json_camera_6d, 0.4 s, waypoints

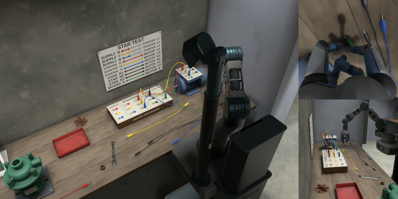R 452 -48 1778, 9 72 68, -68 55 -50, 0, tips 0 -35 158, 20 0 158, 0 -23 98, -20 0 157. Base. Camera 2006, -7 -74 -67
{"arm": {"position": [0.452, -0.048, 1.778], "rotation": [0.733, 0.419, -0.536, -0.675, 0.547, -0.495], "gripper": 0.000, "thumb": [0.000, -0.035, 0.158], "index": [0.020, 0.000, 0.158], "middle": [0.000, -0.023, 0.098], "ring": [-0.020, 0.000, 0.157]}, "base": [0.000, 0.000, 0.000]}

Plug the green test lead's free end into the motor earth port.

{"arm": {"position": [0.472, -0.016, 1.795], "rotation": [0.720, 0.424, -0.549, -0.683, 0.570, -0.456], "gripper": 0.000, "thumb": [0.000, -0.035, 0.157], "index": [0.020, 0.000, 0.158], "middle": [0.000, -0.024, 0.098], "ring": [-0.020, 0.000, 0.157]}, "base": [0.000, 0.000, 0.000]}
